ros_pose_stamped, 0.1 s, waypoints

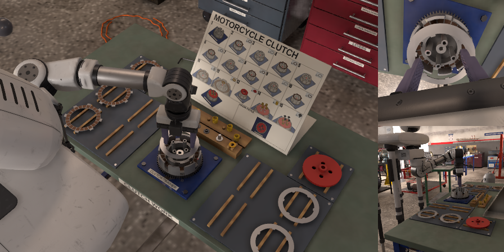R 598 -1 105, 1 0 -100, 45 -89 0, 66. Base. Camera 34 -474 1026, 51 40 -76, 62 -79 0
pose: {position: {x: 0.5978, y: -0.0005, z: 0.1047}, orientation: {x: 0.973, y: 0.232, z: 0.005, w: 0.001}}
gripper: {position: 0.0658}
base: {forward: 0.0000, left: 0.0000, turn_left: 0.000}

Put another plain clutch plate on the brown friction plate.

pose: {position: {x: 0.5978, y: -0.0005, z: 0.0967}, orientation: {x: 0.973, y: 0.232, z: 0.004, w: 0.001}}
gripper: {position: 0.0680}
base: {forward: 0.0000, left: -0.0001, turn_left: 0.000}
